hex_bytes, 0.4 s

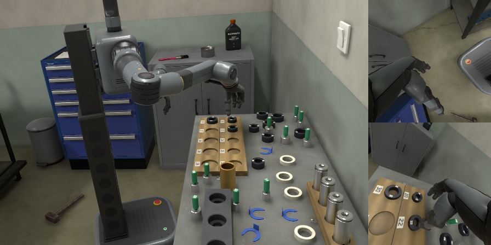R 164 582 1362, -1 100 0, 50 0 87, 70, tips 17 3 124, 27 89 125, 6 90 125, -13 40 66. L -217 767 1884, -63 78 -7, -75 -62 -24, 96, tips 17 13 122, 29 -106 123, 6 -107 125, -18 -107 121. Base. Camera 1543, -3 42 91, 100 8 0

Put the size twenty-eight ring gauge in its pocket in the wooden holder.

45379273C8097F9B93444800800800800800800800800800800800800800800800800800800000800800800800800800800800800800800800800800800
